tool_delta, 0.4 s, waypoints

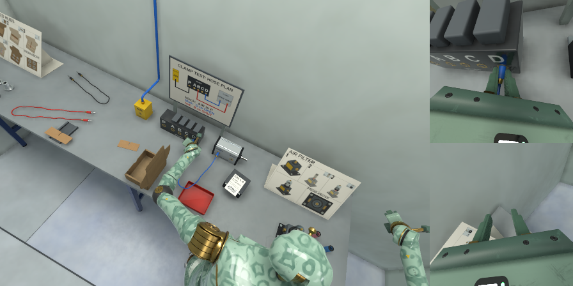R 1005 889 262, 58 60 55, 47 30 -83, 42. L 55 1149 749, 2 67 75, 81 43 -40, 14. Base. Camera 2064, 14 83 54, 99 -17 0

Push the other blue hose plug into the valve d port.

R500501500500500500500 L500500499500502500517 B500500500
